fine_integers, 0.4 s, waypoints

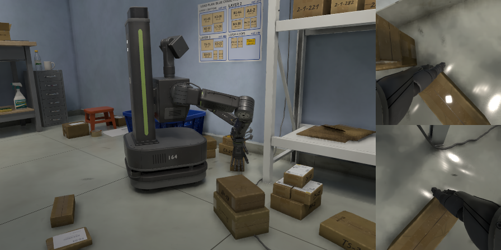R 469 -53 65, 33 64 -69, -31 -62 -72, 29, tips 58 74 73, 28 112 90, 5 119 95, -18 113 91, -39 95 78. L 514 32 64, -37 -62 -69, -34 -60 72, 29, tips 58 -74 73, 27 -110 91, 4 -119 95, -18 -112 91, -39 -95 79. Base. Camera -305 -1542 673, 28 93 -22, 96 -29 -3
46888,-5261,6457,-22823,5442,-2386,2938,5774,7361,7257,2752,11215,8966,470,11904,9513,-1766,11264,9063,-3923,9523,7822,51357,3188,6430,22740,-6071,-2678,2867,5780,-7357,7293,2704,-11033,9093,439,-11934,9543,-1777,-11177,9147,-3904,-9492,7870,0,0,0

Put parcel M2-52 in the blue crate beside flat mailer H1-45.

47262,-4532,6329,-22897,5404,-2235,1510,5168,7795,7112,2611,10228,9655,468,10662,10333,-1630,10135,9849,-3679,8656,8430,50958,2413,6293,22726,-6107,-2551,2288,5630,-7457,7243,2660,-10443,9533,439,-11403,9902,-1710,-10781,9437,-3809,-9156,8108,-3,-1,2
